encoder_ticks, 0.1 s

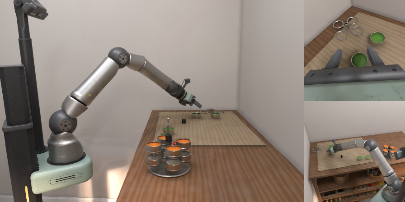R joints -2 40 7 84 109 -4 68, 808 88 88, 81 8 -58, 10 -99 0, 66. Torso joints 388. Base. Camera -73 -1094 406, 44 88 -19, 89 -45 -3
2026,2501,2131,3007,3287,2000,2824,66,388,0,0,2048

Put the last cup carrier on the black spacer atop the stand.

2008,2597,2175,2856,3302,1926,2798,66,388,0,0,2048
